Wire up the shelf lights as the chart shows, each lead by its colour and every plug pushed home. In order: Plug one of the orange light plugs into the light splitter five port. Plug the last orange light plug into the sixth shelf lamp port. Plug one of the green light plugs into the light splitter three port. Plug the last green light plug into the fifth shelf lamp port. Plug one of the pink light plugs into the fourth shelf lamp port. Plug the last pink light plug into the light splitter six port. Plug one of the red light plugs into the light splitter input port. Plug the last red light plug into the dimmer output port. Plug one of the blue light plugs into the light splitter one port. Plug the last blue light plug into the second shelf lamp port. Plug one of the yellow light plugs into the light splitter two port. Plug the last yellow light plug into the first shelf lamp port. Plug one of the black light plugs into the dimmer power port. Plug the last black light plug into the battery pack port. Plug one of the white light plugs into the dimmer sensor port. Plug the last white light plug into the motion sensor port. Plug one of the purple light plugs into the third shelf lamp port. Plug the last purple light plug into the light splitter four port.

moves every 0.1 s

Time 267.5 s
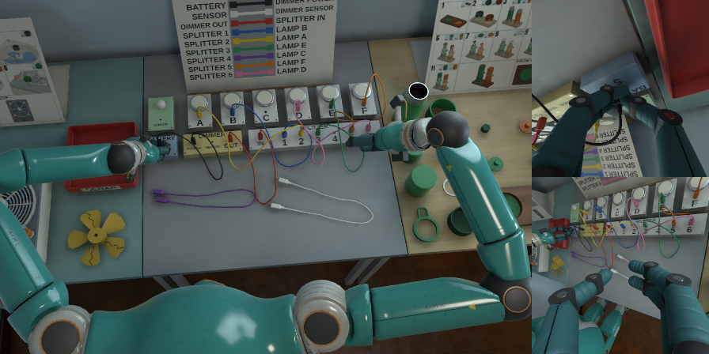C568 R550748369450582529587545523021t500480646i512519647m488518646e604722285 L428805396516583554411488545000t500508644i512503644m488487648e363718332

R496504500494509505500 Lt500501500i500499500m500499500
R494507500490516508500 Lt500502500i500498500m500498500
R493509500487521510500 L500498499t500500499i500501500m500501500
R492510501484524511500 L499491496t500501500i500499500m500500499
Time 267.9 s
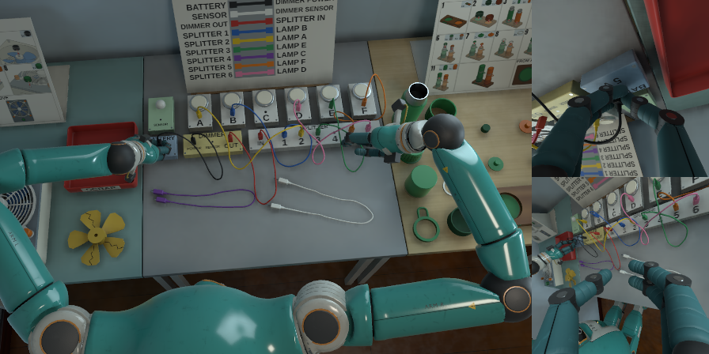C568 R548751369448580529583555497021t500480646i512519647m488518646e604722284 L428805396516582554411488545000t500510644i512501644m488485648e363718332

R491511501482526512500 L497482493t500506500i500491501m500495499
R491511501482527513500 L493471487t500509501i500486501m500493498
R491511501481527513500 L489463483500501501500i500483502m500496499e485476477
R490511500481526513500 L484460480501507504500i500487502m500499500e481474470
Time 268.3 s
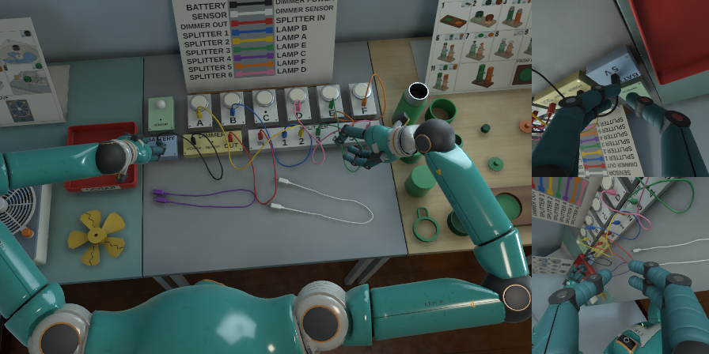C568 R544755369445578529565562456021t500480646i512519647m488518646e604722284 L426795392516582554411488545012t500516644i512492645m488481647e358711325

R490511501481526513500 L478461478501514507500t500502501m500501500e476478463
R490512501480526513500e500502502 L475466479502520509500e474485460
R489512501480526513500 L475472480503524511500
R490511501480526513500 L475476482503526512500
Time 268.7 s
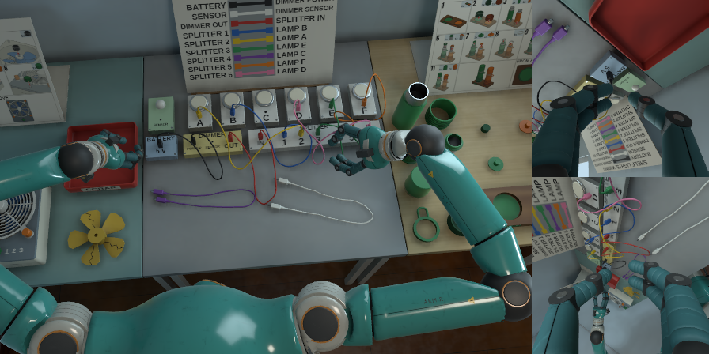C568 R539761369441575529523550416021t500480646i512519647m488518646e604722285 L415777381520582553430474566020t500519645i512482646m488481647e347704308

R491511501479525513500 L475479483504527513500i500499500
R490512501479525513500 L475481484505528513500
R490512501479525513500 L476482485505528512500
R490512501478524513500 L476483485505529512500
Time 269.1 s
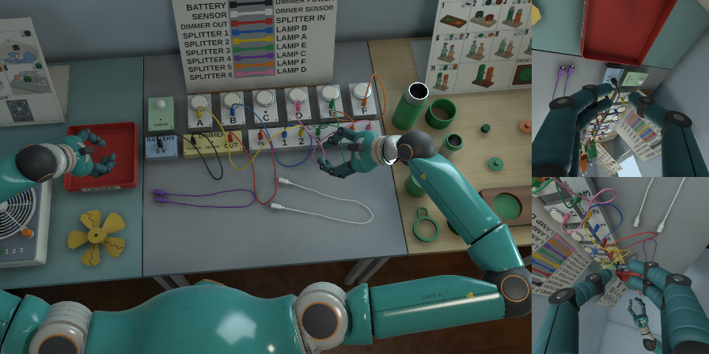C568 R534766370437573528481521404021t500480646i512519647m488518646e603721286 L404768374525583550468459585021t500519646i512482646m488481647e338708292

R490512501478524513500 L476484486506529513500
R490513501478524513500 L476485486507529512500
R490512501477524513500 L477486486507529512500
R491512501477523512500 L477486487508529512500
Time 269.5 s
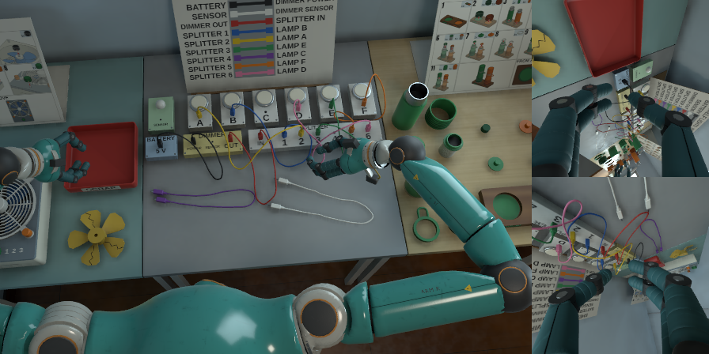C568 R530771370434569528447482417021t500480646i512519647m488518646e603720289 L394762368531583546514448584021t500519646i512482646m488481647e332714279

R491512501477523512500 L478486487509529511500
R491513501476523512500 L478487487509529511500
R490513501476523513500 L478488488509529511500
R490513501476522513500 L478488488510529511500
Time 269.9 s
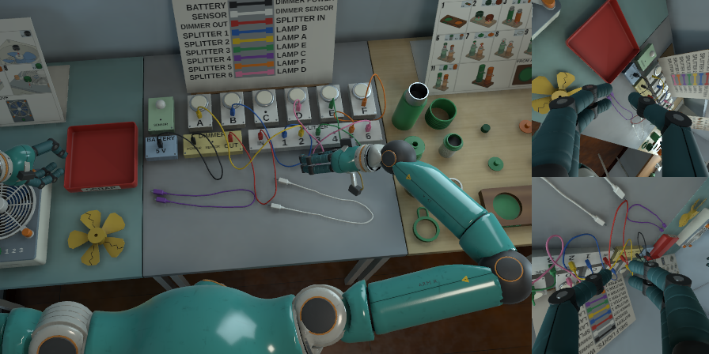C568 R526776371431567527430447452021t500480646i512519647m488518646e602719292 L384756362536583543556444561021t500519646i512482646m488481647e330719270

R491513501476522512500 L479488488510530511500
R492513501476522512500 L480488488510530510500
R491513501475521512500 L481489489511529510500
R491514501475521512500 L483491491511527509500
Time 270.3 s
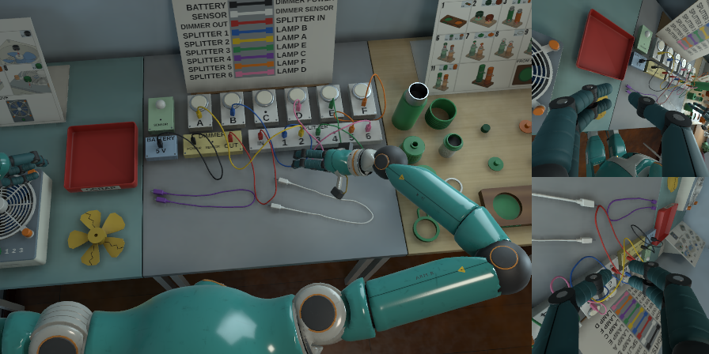C568 R522781371428564527433426494021t500480646i512519647m488518646e601720296 L376751357541582540581447527021t500519646i512482646m488481647e330722264

R492514501475521512500 L486492493509523507500
R492513501475521512500 L490495495507517505500
R492514501474520512500 L494497496505512504500
R493515500474520512500 L497498498
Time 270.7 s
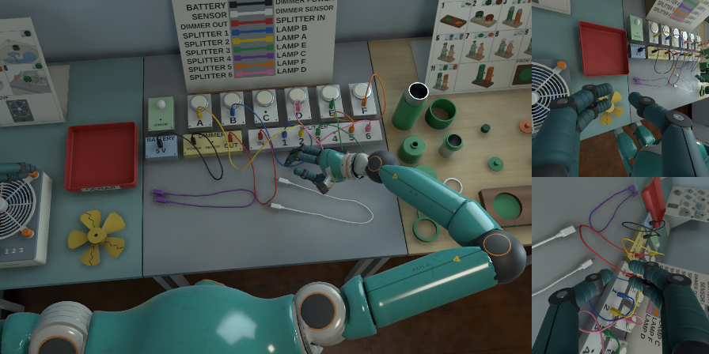C568 R518787372425561526453423543021t500480646i512519647m488518646e600721301 L371748354544581537589454494021t500519646i512482646m488481647e329723262

R493515501474520512500e496500512
R494515501474519512500e495501514 L500500500500500500500
R494516501474519512500e495502514 L500501500
R496522500476517510500
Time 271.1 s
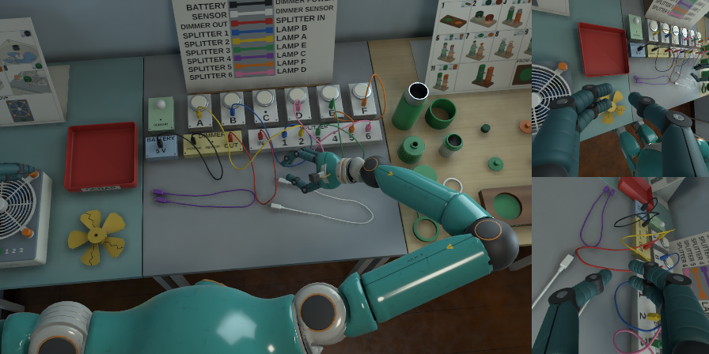C568 R515794372422557526484442580021t500480646i512519647m488518646e599721307 L370748354545582537589456491021t500519646i512482646m488481647e329723262

R498524501480514509500
R499526500488508505500
R500524500496503502500
R500516500
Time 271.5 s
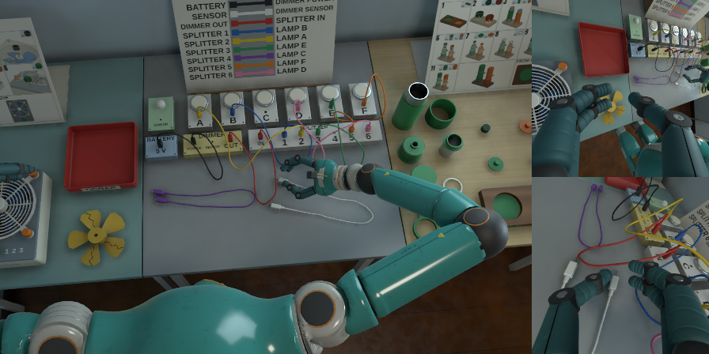C568 R514806372420555525504464593021t500480646i512519647m488518646e597725313 L370748354545582537589456491021t500519646i512482646m488481647e329723262

R500509500
hold
hold
R500500500
hold
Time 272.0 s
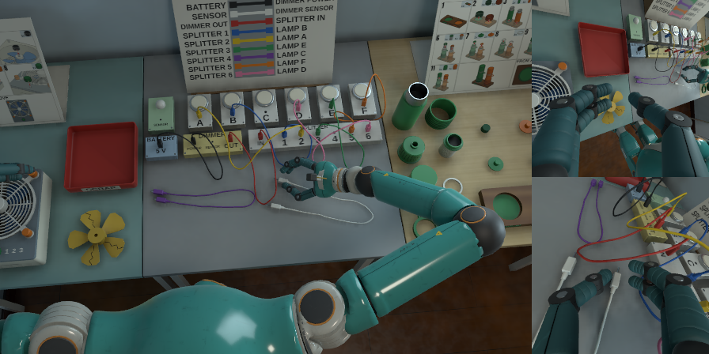C568 R514808372420555526505463593021t500480646i512519647m488518646e597727314 L370748354545582537589455491021t500519646i512482646m488481647e329723262

R500501500
R500505499
R501510498500500499500t500501500m500501500
R501512499t500504498i500497499m500498499
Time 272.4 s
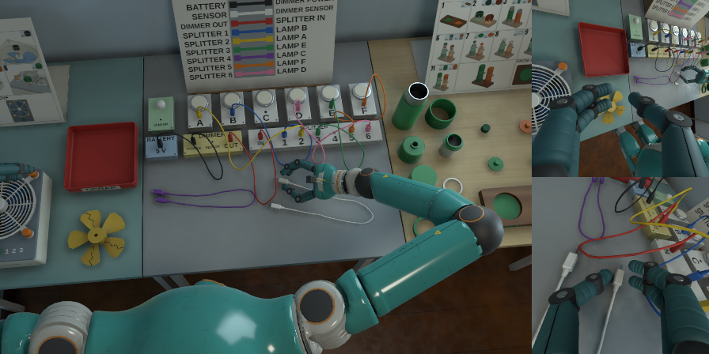C568 R515811371421555525504463593021t500481646i512519647m488518646e597728314 L370748354545582537589455491021t500519646i512482646m488481647e329723262

R500511500t500504500i500497500m500498500
R500510500t500505500i500495500m500496500
R500508500m500497501
Rt500504500i500495500m500496500
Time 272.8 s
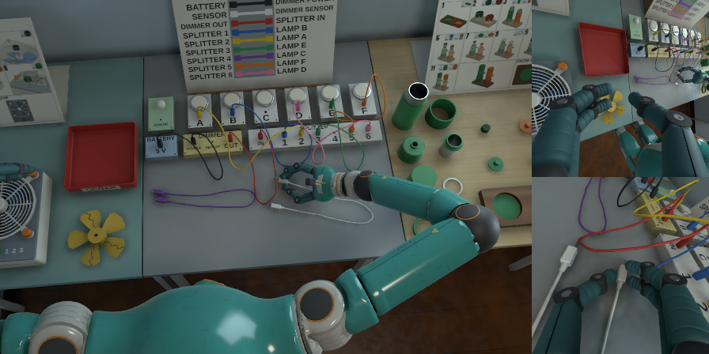C568 R514814371421555525504463593012t500486645i512514646m488515646e596730316 L370748354545582537589455491021t500519646i512482646m488481647e329723262

Rt500504500i500495500m500496500
R501502501i500495500m500495500
Rt500499500i500495500m500501500
Ri500495500m500501500
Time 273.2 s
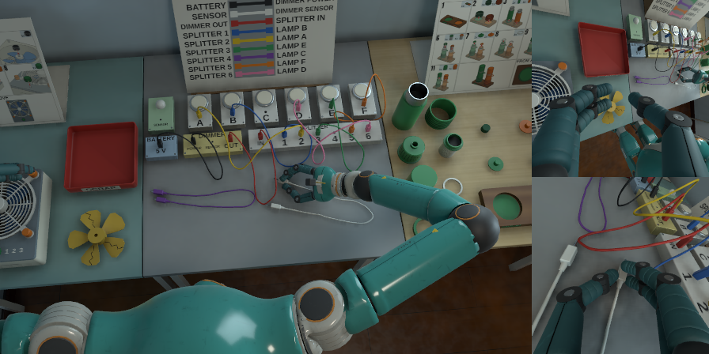C568 R514815371421555525504463593005t500489645i512508647m488514647e596730316 L370748354545582537589455491021t500519646i512482646m488481647e329723262

Ri500495500
Rt500508497i500495497m500491497
Rt500517492i500489494m500484494
Rt500523488i500485491m500479491
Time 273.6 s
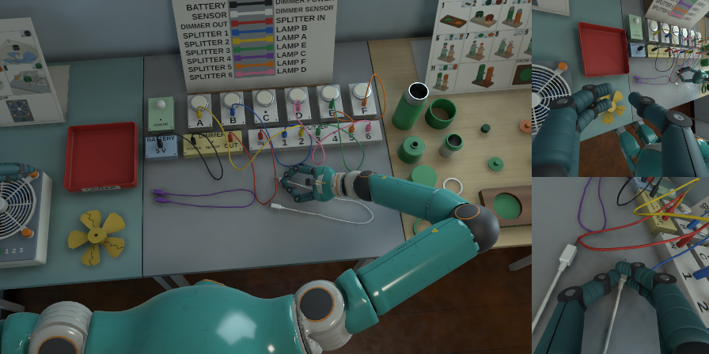C568 R514815371421555525504463593000t500493643i512501644m488513647e596731316 L370748354545582537589455491021t500519646i512482646m488481647e329723262

Rt500518491i500490495m500481492
R500499500t500518490i500490495m500478490
R501496500i500491495
R505490501t500516492i500492496m500479491
